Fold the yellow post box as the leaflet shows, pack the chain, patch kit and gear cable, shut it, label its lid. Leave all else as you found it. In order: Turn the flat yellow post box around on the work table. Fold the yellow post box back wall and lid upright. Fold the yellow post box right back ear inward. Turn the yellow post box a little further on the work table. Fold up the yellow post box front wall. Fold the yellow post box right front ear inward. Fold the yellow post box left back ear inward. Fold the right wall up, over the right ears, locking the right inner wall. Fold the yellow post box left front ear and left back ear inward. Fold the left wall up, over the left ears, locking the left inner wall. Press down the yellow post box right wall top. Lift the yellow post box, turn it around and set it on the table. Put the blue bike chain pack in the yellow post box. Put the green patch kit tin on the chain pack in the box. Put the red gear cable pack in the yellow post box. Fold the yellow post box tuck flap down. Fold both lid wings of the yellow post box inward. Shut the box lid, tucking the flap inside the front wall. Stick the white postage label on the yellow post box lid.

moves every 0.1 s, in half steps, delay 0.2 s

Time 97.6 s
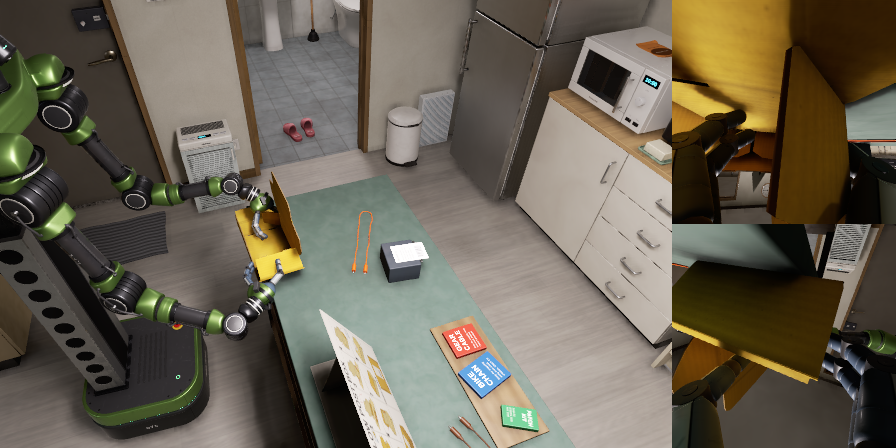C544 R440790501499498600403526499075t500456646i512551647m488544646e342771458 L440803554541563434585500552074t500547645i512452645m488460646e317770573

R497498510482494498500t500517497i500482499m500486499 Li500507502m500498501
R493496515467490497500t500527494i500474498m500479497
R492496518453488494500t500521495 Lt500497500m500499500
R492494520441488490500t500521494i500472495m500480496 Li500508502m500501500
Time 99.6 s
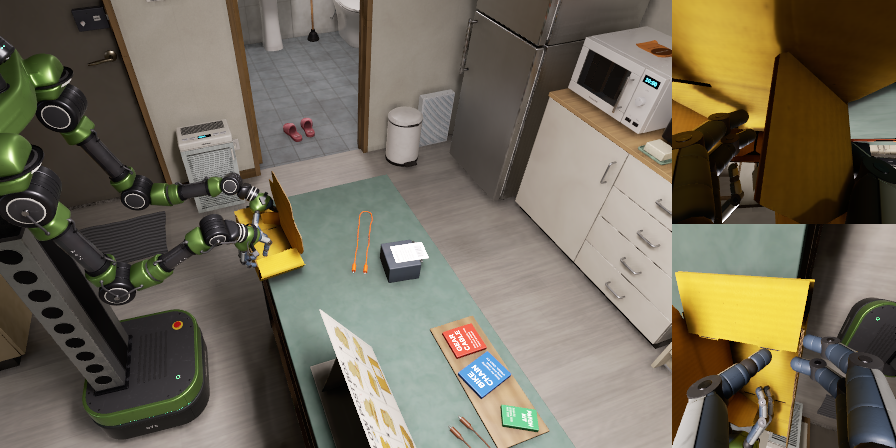C544 R434788508517597517418524447026t500478643i512528647m488514642e335773468 L440803554541563434585499552074t500549645i512454646m488462646e317770573

R497522503t500487503i500506500m500520505 Lt500495500i500506501
R497516503t500483503i500509500m500524505 Lm500498500
R500510500t500483502i500508500m500526505
Rm500528505 Lt500494500i500507501
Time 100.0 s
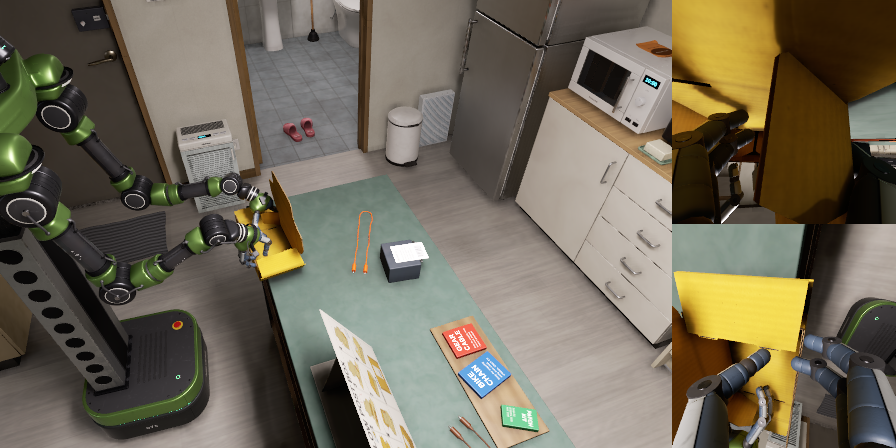C544 R434788508516597517418522447040t500468645i512533647m488517642e335773468 L440803554541563434585499552075t500549645i512454645m488459646e317770573

R504512499t500497500i500502500m500527504 Lt500493500m500501500
R504514499m500525504
Ri500493500m500524503
Ri500488499m500522502 Lt500494500
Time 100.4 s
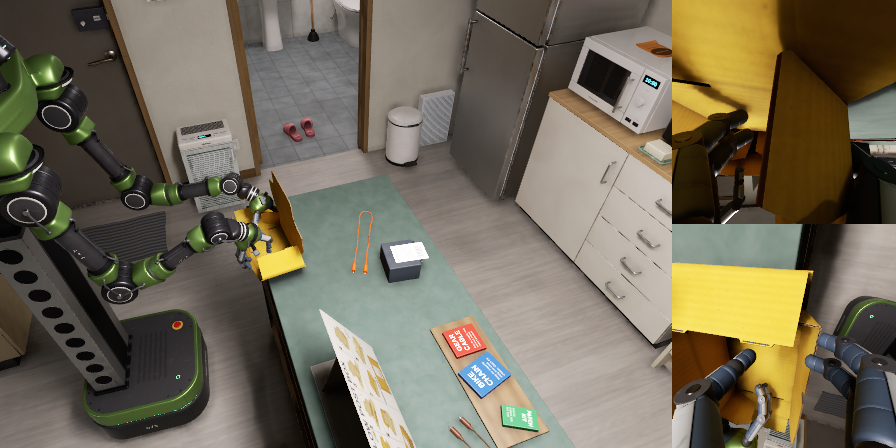C544 R433787509513598516418520447064t500460646i512549647m488534645e337772469 L440803554541563434585499553075t500548645i512454645m488459646e317770573

R506514498i500484499m500520501 Lm500499500
Ri500481499 Lt500495500
Ri500478499m500512500 Li500506501
Ri500475499m500511500
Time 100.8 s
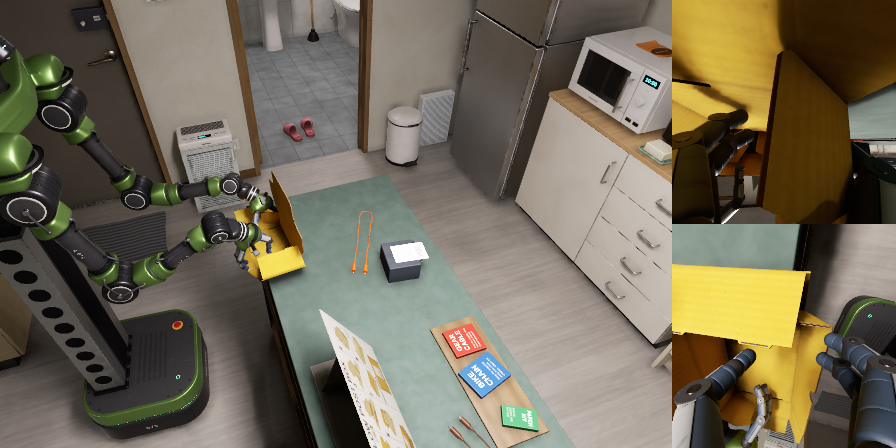C544 R433788508513598515417519447070t500460646i512551646m488543647e337772469 L440803554541563434585499553075t500549645i512454645m488459646e317770573

Ri500473499m500510501
Ri500470498m500509500 Lt500494500i500507501
Ri500469498m500508501
Ri500468497
Ri500467496m500510500
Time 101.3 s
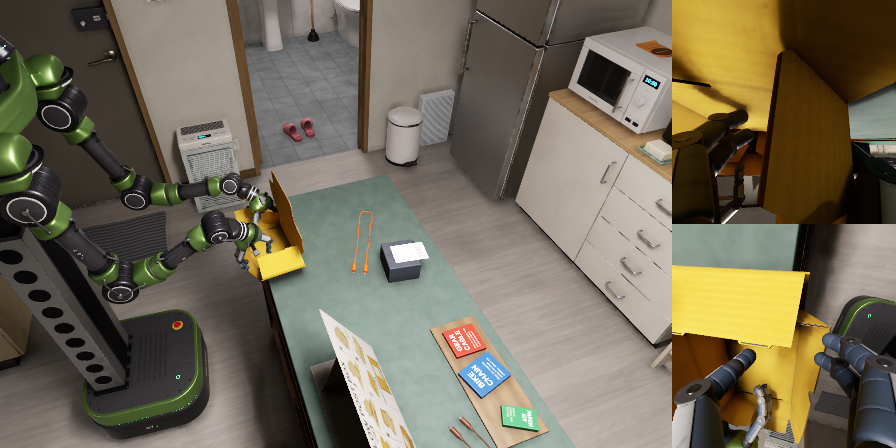C544 R433787508513598515417519447066t500460646i512548646m488540647e337772469 L440803554541563434585499553075t500549645i512454645m488459646e317770573

Ri500467495
Ri500468495
Ri500469495
Ri500470495m500518501
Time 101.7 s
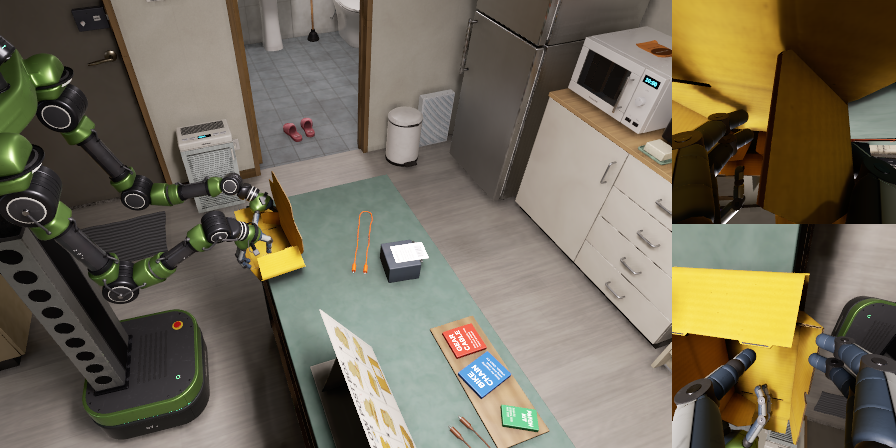C544 R434787508513598515417519447059t500460646i512540646m488533646e337772469 L440803554541563434585499553075t500549645i512454645m488459646e317770573

Ri500470495m500520501
Rm500522501
R501516502t500497500i500474496m500527500
R488510496502498499500t500495500i500478497m500532499
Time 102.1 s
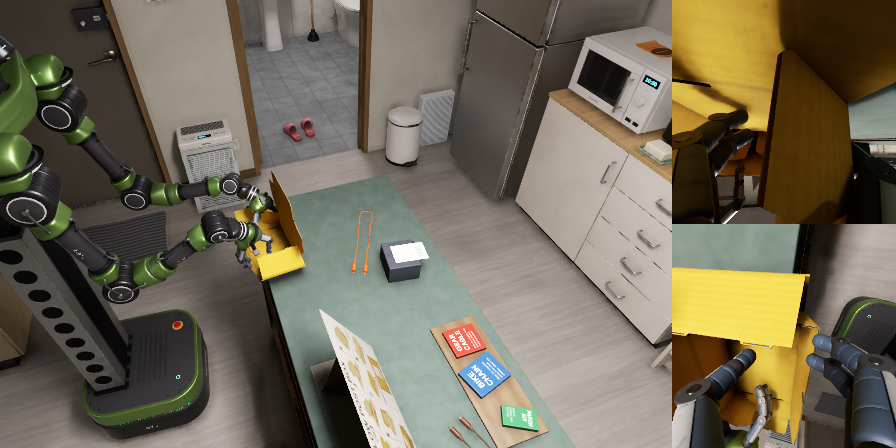C544 R434787508513598515417519447058t500460646i512539646m488532646e337772469 L440803554541563434585499553075t500549645i512454645m488459646e317770573

R472506489m500534498
R460508485507500491500i500479497m500535498
R458510484511500479500m500513499 Lt500495500i500507501
R463518486516500468500i500498500m500488501 Lt500496500
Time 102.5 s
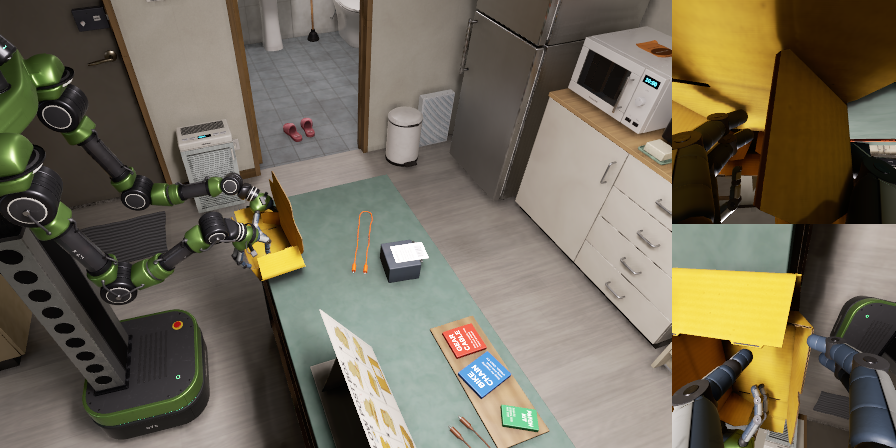C544 R430788506514598516417520448069t500456646i512524645m488560646e333773468 L440803554541563434585500552075t500548645i512453645m488459646e317770573

R474524488520500461500i500506501m500481502 Lm500499500
R492530495521500458500i500511502m500485501 Lt500497500i500507501
R510532503523498458500i500516503
R529524509523498464500i500519504 Lm500499500
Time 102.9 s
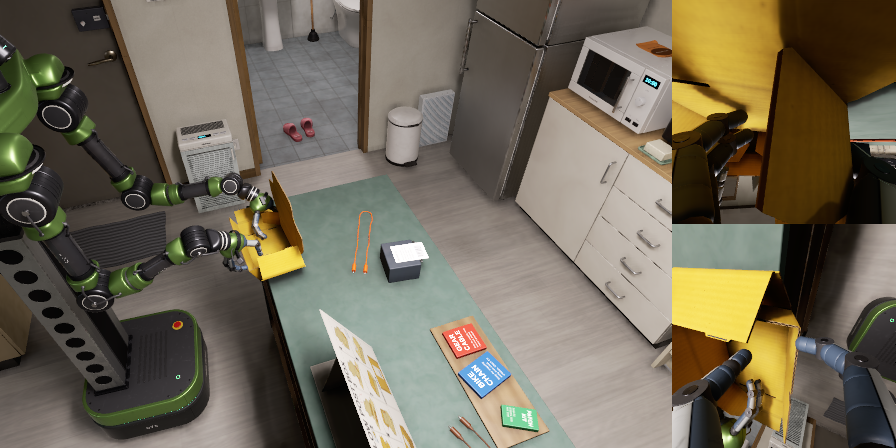C544 R425790504536589527425545451062t500455646i512524643m488546647e315775463 L440803554541563434585499553076t500549645i512454645m488458646e317770573

R540502511523498470500i500515502
R536482506528498471500i500510500
R530476500532496471500i500505500
R526480488537498480500i500502500
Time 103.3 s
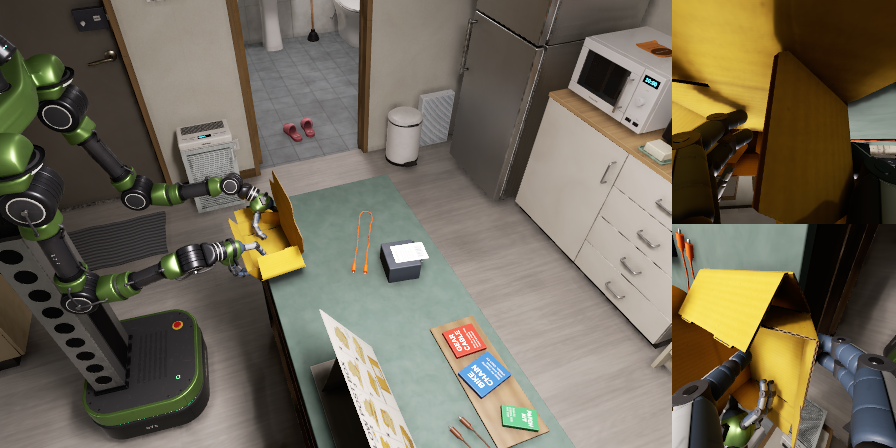C544 R431791506550578538435562457071t500455646i512544647m488545647e309775462 L440803554541563434585500553076t500548645i512453645m488458646e317770573

R526486478540502494500 Lt500495501
R526494473536506510500i500498500
R529502474527506526500i500496500
R528508483511502536500t500501500i500499500 Lt500494500i500508502m500501500
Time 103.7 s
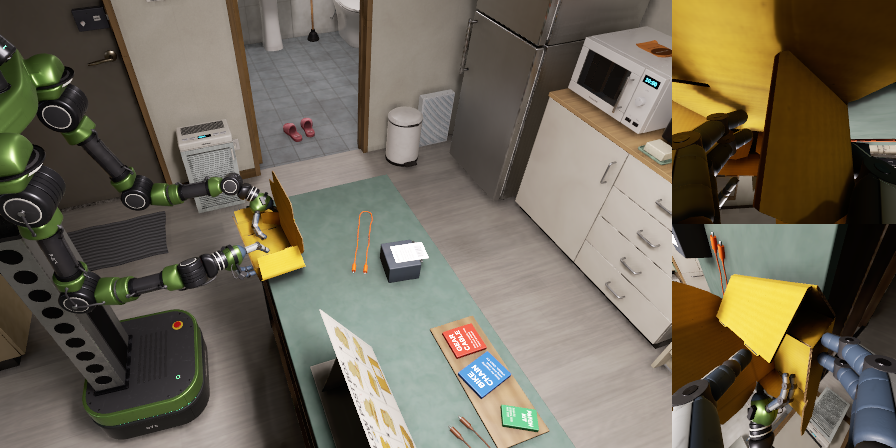C544 R435788503554565554439574473074t500455646i512548647m488545647e309775462 L440803554541563434585499553076t500548645i512453645m488458646e317770573

R525512493498496541500t500504500i500497500m500496500 Lt500493500i500509502m500502500
R522514501488490543500t500506499i500497500m500494500 Lt500492500m500503500
R518516504484486542500t500506499m500493500
R517514505483484540500t500505499i500496500m500492500 Lt500493500m500501500
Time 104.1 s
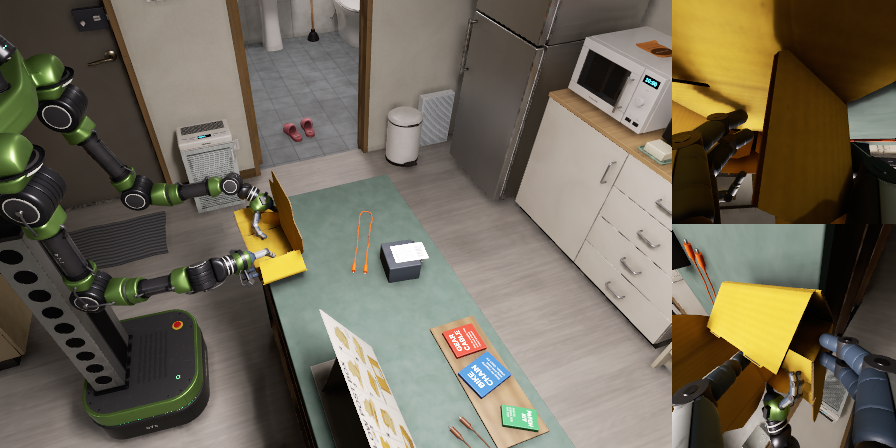C544 R439789501538573556424560474070t500458646i512545647m488545647e319775463 L440803554541563434585499553075t500548645i512453645m488459646e317770573

R515512505485486533500t500504500i500496500 Lt500495500i500508501m500499500
R510508503489490521500t500501500i500498500m500494500
Rt500499501m500495500 Lt500496500i500507501m500498500
Ri500501500m500496500
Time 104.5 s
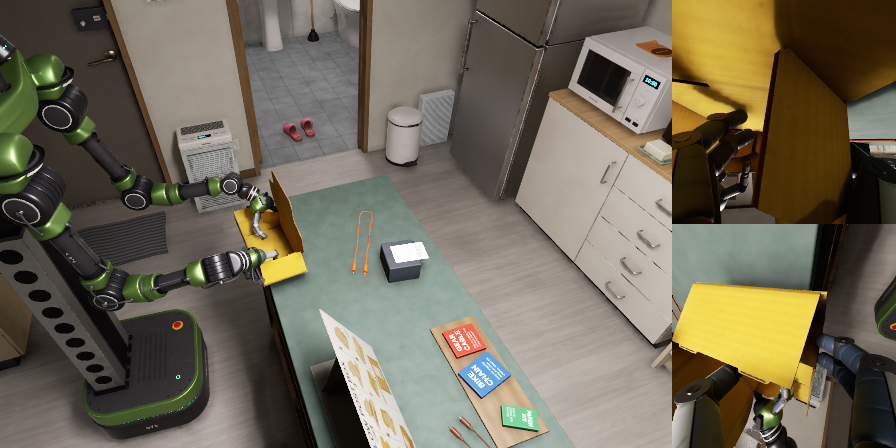C544 R441792502518584552416541464062t500463645i512541647m488543647e332773464 L440803554541563434585500552074t500548645i512453645m488460646e317770573

Rt500498500 Lt500497500
Ri500502500
Rt500498500m500497500 Lt500495500
R500500504501496497500t500498500m500498500 Li500507501
R496500506503490490500t500495500i500503500m500501500
R495496508498486482500t500491500i500505500m500504500
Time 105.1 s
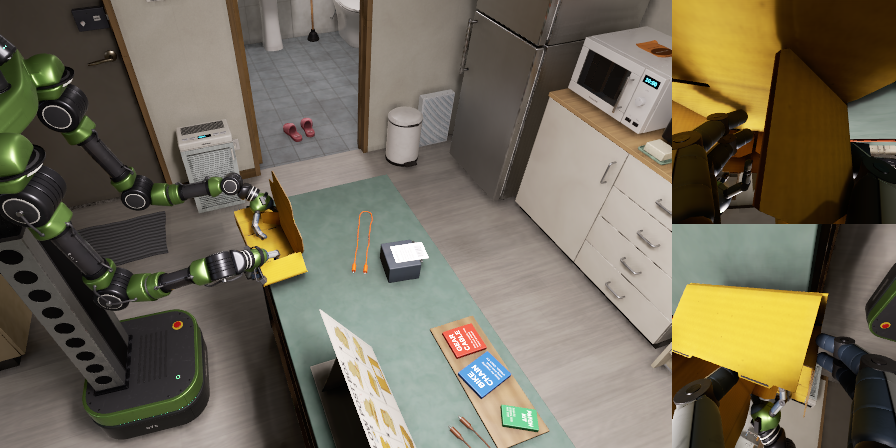C544 R441792502516584551416539462065t500461645i512543647m488543647e333773464 L440803554541563434585500552075t500548645i512453645m488459646e317770573

R496492512487484475500t500491500i500505500m500505500
R497488514482486468500m500504500 Lt500496500
R495486515482490462500i500502500m500502500
R491486510489494459500
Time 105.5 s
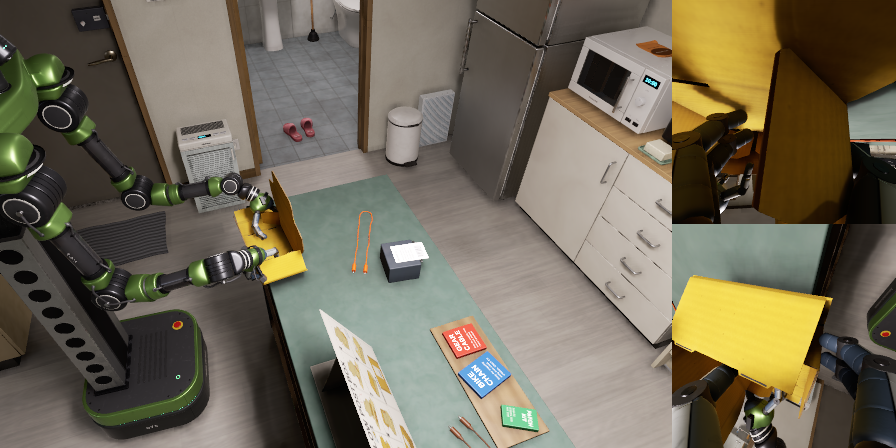C544 R440790503523584549426547453080t500451645i512548647m488550647e331774464 L440803554541563434585499553075t500548645i512453645m488459646e317770573

R489484504500498455500
R487488499512500457500m500497500 Lm500499500
R486490492522502460500 Lt500497500
R490492489531502467500m500495500
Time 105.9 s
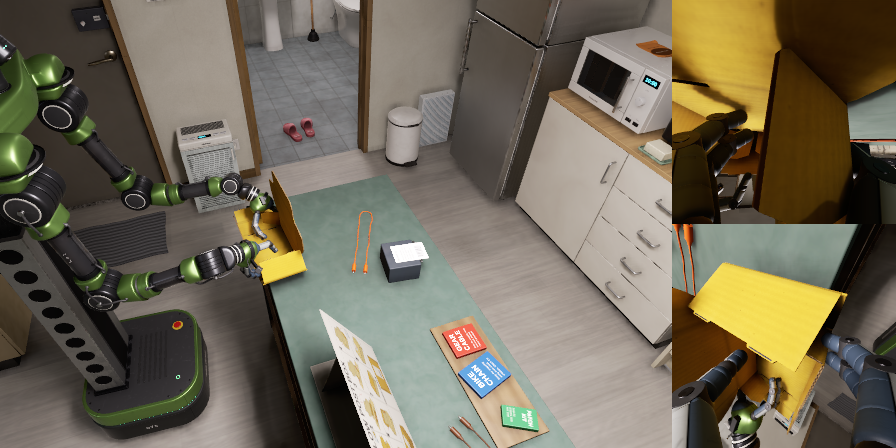C544 R439788504540579546439561449083t500450645i512548647m488553646e321775463 L440803554541563434585499553075t500548645i512453645m488459646e317770573

R493496486537504480500m500494501 Lt500496500
R498498488533504490500m500493501 Lt500495500
R502500493m500492501 Lm500501500
hold
